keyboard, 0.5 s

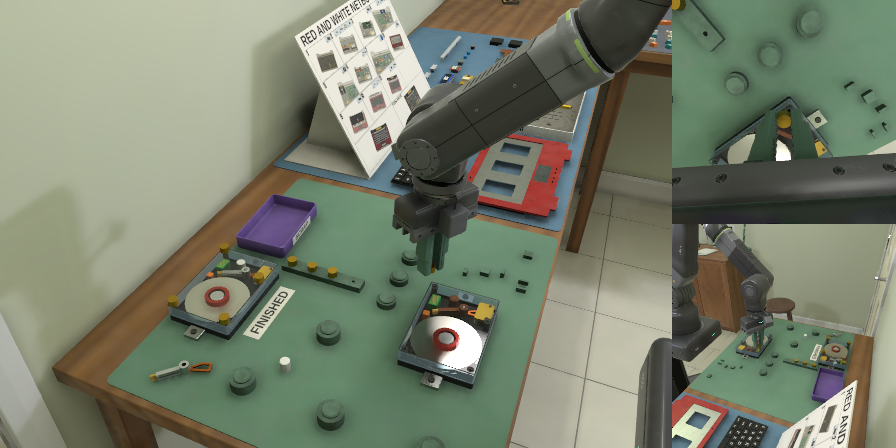R 126 546 649, 0 100 0, 84 0 54, 13. Base. Camera 616, -1 59 81, 100 2 0

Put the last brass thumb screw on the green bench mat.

> a52 r3 w14 e60 x13
